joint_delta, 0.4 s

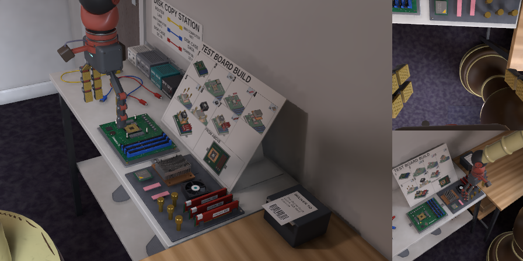R joints -35 2 30 105 0 44 35, 419 276 275, 0 0 -100, 0 -100 0, 131. Torso joints 265. Camera 42 -562 830, 51 67 -55, 81 -58 4

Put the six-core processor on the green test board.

R512600526433501440504447
